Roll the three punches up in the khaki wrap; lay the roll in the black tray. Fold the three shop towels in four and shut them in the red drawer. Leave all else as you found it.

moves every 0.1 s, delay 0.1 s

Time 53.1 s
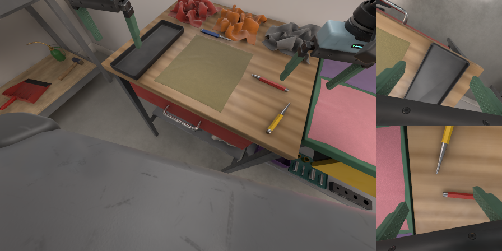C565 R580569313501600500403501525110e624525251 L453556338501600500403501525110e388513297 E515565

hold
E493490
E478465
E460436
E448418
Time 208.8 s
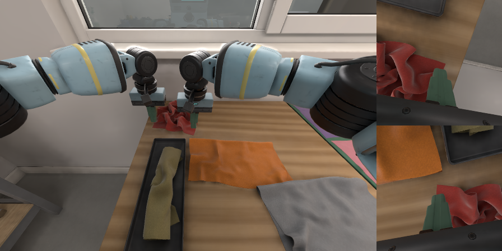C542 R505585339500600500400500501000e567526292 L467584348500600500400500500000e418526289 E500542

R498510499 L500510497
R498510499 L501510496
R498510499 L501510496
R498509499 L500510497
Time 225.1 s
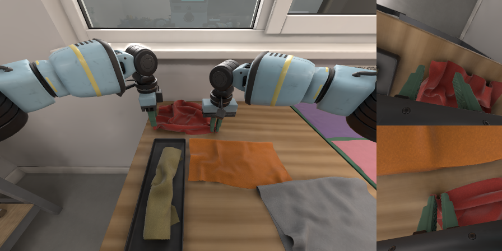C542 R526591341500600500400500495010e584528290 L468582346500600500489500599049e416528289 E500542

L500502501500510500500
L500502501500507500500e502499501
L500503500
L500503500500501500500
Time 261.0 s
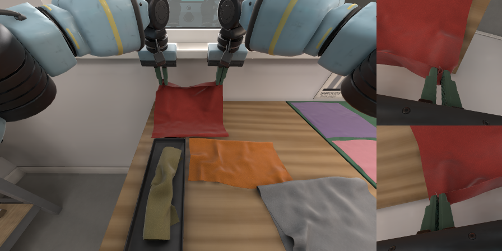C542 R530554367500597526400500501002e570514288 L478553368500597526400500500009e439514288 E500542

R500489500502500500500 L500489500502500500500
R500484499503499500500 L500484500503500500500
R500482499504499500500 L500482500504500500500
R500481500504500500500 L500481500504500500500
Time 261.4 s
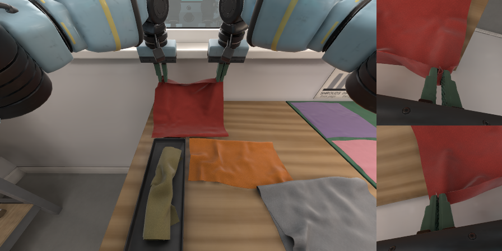C542 R530549367500596529400500500002e571511287 L478548368500596529400500500009e438511287 E500542

R500481500504500500500 L499481500504500500500
R499481500504500500500 L499482500504500500500
R499483500504500500500 L500482500504500500500e499488495
R499486500503500500500 L500486500503500500500
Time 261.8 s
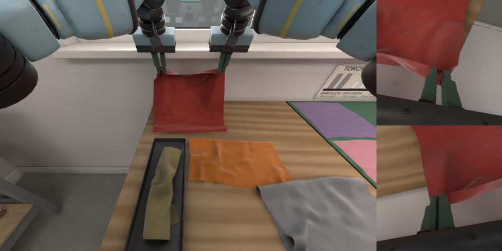C542 R529541367500594535400500500002e571507286 L478540368500594535400500500009e437507285 E500542

R500489500502500500500 L500489500502500500500
R500495500
R500499500 L500498500
hold
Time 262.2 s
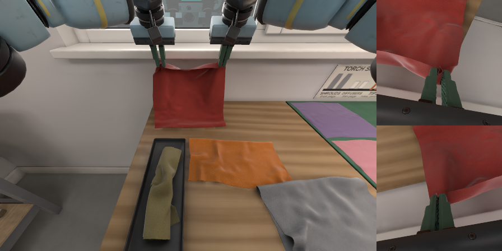C542 R529537367500593537400500500002e571506285 L478536368500593537400500500009e437506285 E500542

hold
L500500500
hold
hold
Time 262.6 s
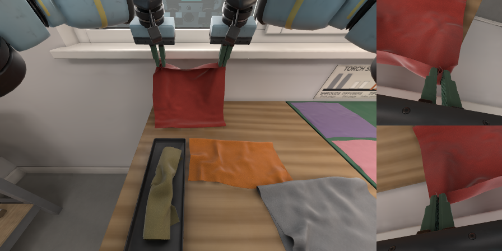C542 R529537367500593537400500500002e571506285 L478536368500593537400500500009e437505284 E500542

hold
R500504503501500500500 L500504503501500500500
R500509507 L500509506
R500513510502500500500e498503502 L500513508502500500500
R500513511 L500514509
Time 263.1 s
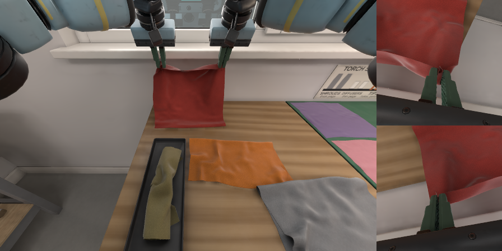C542 R529541370500592539400500500002e571508286 L478539370500592539400500500009e437507285 E500542

R500514510502500500500 L499515509502500500500
R500516511 L500516509
R500519513501500500500 L500519511
R500520513 L500520512
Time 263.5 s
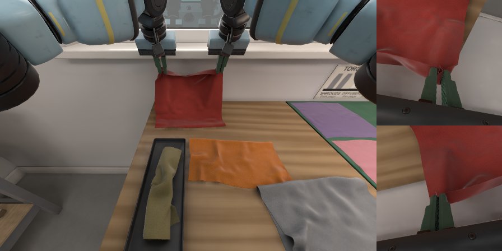C542 R529547374500592540400500500002e569512288 L478546373500591540400500500009e438512287 E500542

R500521512 L500522510
R500521509 L500521507
R500520504499500500500 L500520503499500500500
R500518499498500500500 L500518499498500500500
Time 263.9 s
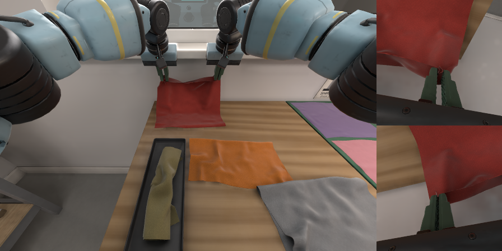C542 R529556378500592540400500500002e567517290 L478555377500592540400500500009e440517289 E500542

R500518496496500500500 L500518496496500500500
R500518494494500500500 L500518493494500500500e503505502
R500519490493499500500 L501519489493500500500
R500520486493499500500 L500519485493500500500
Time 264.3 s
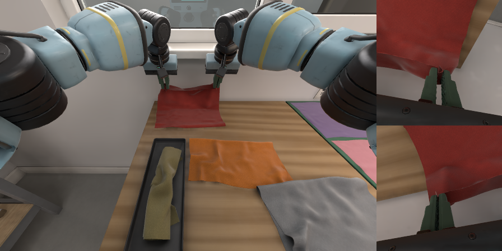C542 R529564376500594534400500500002e567521291 L478563375500594534400500500009e439520290 E500542

R500520482492499500500e509503500 L499521481492499500500
R499521479491499499500 L499520478491499500500
R500520479491499499500 L500520478491499500500
R500520479492499500500 L500520479492499500500
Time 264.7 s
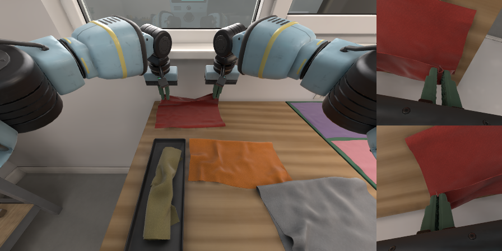C542 R529575367500598521400501498002e571523291 L478573366500598521400500499009e434522291 E500542

R500518480492499500500 L500518480492499499500
R500518480492499500500 L500517480492499499500
R500516481493499500500 L500516481493499500500
R500513483494499500500 L501513483494499500500
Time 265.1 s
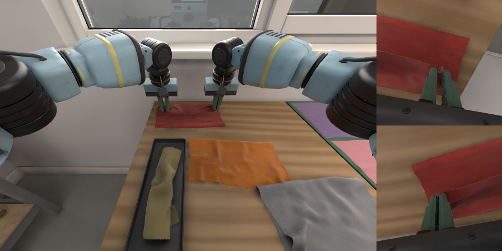C542 R529581360500599511400500497002e576526291 L478580358500599511400501497009e430525291 E500542

R500510485495500500500e505501500 L500509486495500500500
R500508487495500500500e504500499 L499508487496500500500e495498500
R500506489496500500500 L500507488496500500500
R500505490497500500500 L500505490497500500500
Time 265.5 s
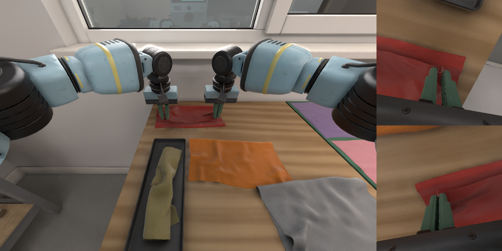C542 R529585353500600504400500497002e578527291 L478584352500600504400500497009e428525291 E500542

R500505491497500500500 L500504492497500500500
R499504493 L500503494498500500500
R500502497499500500500 L500502497
hold
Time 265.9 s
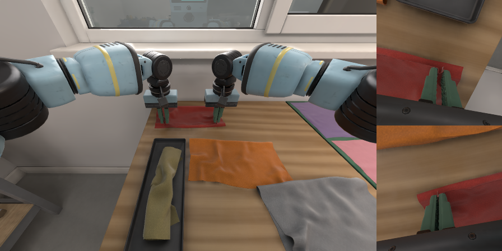C542 R529587350500600501400500497002e579527291 L478586348500600500400500497009e426525291 E500542

R500500500 L500500500
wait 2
R497503500 L502503500
R495506500 L505506500
R495508500 L506508500
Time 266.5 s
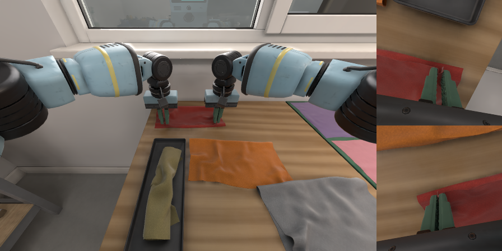C542 R528588350500600500400500497002e578528291 L479587348500600500400500497009e427526291 E500542

R496507501 L504507500
R499505500 L500506500
R503504500 L497504500
R506504500 L495502500
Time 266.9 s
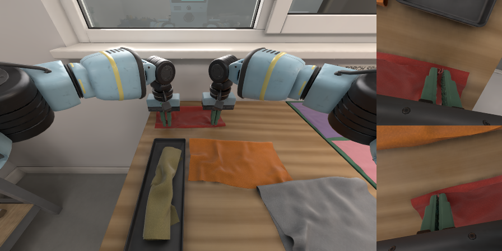C542 R528590350500600501400500497002e578529291 L479590348500600500400500497009e428528291 E500542

R506504500 L495501500
hold
L499500500
hold
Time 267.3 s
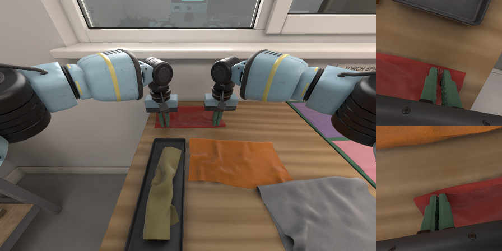C542 R529591350500600500400500497002e579530291 L478590348500600500400500497009e426528291 E500542

hold
R502500500500500500510 L499500500500500500508
R504501500500500500514 L497500500500500500510
R505501500 L496501500500500500505
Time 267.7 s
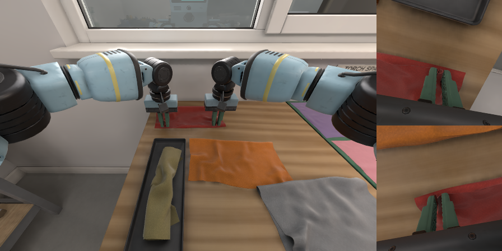C542 R530591350500600500400500497016e580530291 L477590348500600500400500497019e426528291 E500542

R504501500500500500508 L496501500500500500505
R504500500 L496501500
R504500500500500500508 L496500500500500500512
R504500500 L497500500
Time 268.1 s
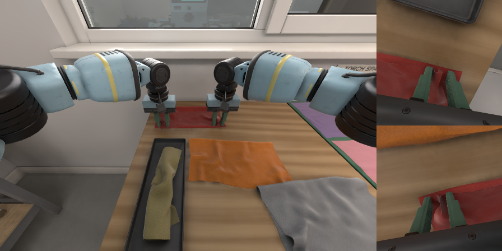C542 R532591350500600500400500497032e581530291 L476590348500600500400500497031e424528291 E500542

R504500500500500500508 L497500500500500500509
R504501500 L496500500
R504499500 L496499500
R503492500 L497492500
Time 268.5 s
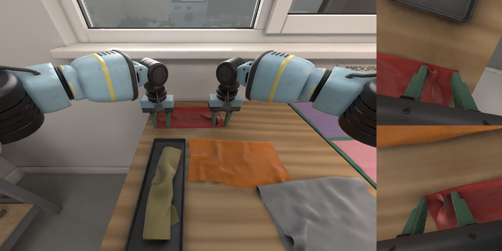C542 R533591350500600500400500497040e583530290 L474590348500600500400500497040e423528290 E500542

R503483499e502490498 L498483500
R504476496e504486497 L496477501
R506474493500501500500e508484495 L494476503499501500503e499494499
R507473492499502500500e509485494 L494475505499502500500e504488497
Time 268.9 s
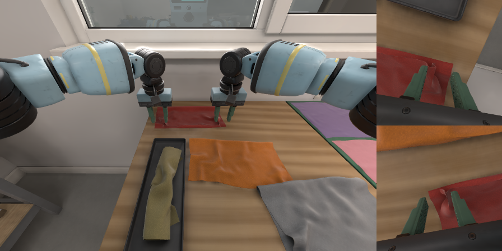C542 R536581348500600500400500498040e585524289 L472580349500600500400500498043e422524290 E500542

R507474492499502500500e508486494 L494476505
R507473492e508487494 L495474505500501500500
R506475493500501500500e508487493 L495476504500502500500
R504485495500501500500 L497485503
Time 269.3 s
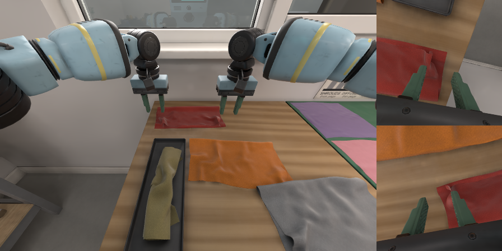C542 R538570345500600500400500500040e588519286 L470570351500600500400500500043e424519289 E500542

L499495501
hold
hold
R499505505500502500490 L500505502500498500490
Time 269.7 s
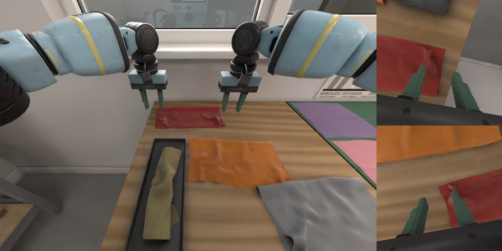C542 R539570345500600500400500500040e589518286 L470569351500600500400500500043e425519289 E500542

R498511510500504500477 L500510504500495500476
R497516514500505500500 L500515507500493500500
R497518516500505500484 L500516508501493500486
R497519516500506500500 L501517508501493500500
